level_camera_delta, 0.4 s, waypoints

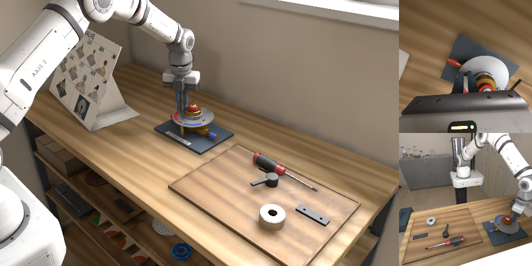R -61 557 1083, 0 100 1, 97 0 -22, 9. Base. Camera 639, 0 52 85, 100 1 0

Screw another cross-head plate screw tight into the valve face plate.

R500500500500507500491 B500500500
